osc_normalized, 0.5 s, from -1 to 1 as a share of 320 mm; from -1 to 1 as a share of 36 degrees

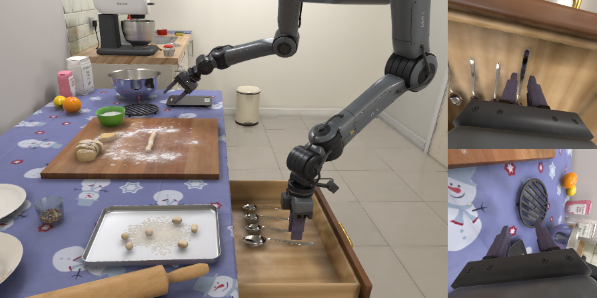R 385 -617 201, 68 -26 -69, 64 -25 72, 51. L 188 233 43, 1 0 -100, 27 96 0, 24. Base. Camera 607 920 629, -27 -87 -41, -96 29 2

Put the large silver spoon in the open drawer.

[0.000, 0.000, 0.000, 0.000, 0.000, 0.000, -0.09, 0.001, -0.001, 0.292, 0.000, 0.000, 0.000, 0.49, 0.000, 0.000, 0.000]
